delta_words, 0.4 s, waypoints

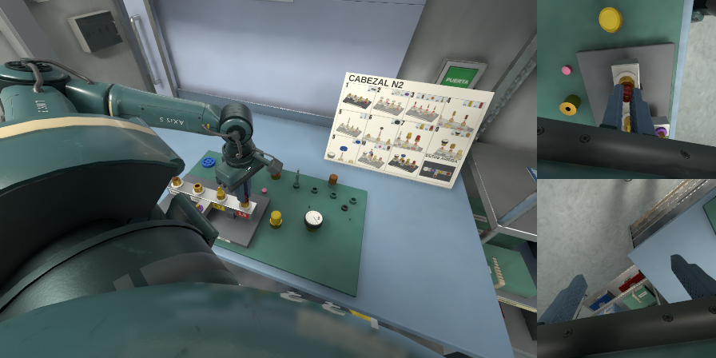R 386 233 -14, 0 100 0, -68 0 73, 110. L -63 444 375, -1 100 0, -63 -1 -77, 10. Base. Head 47 46. Camera 563, 0 72 70, 100 0 0

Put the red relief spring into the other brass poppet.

R right 0 L down 4 close 3 B500500500
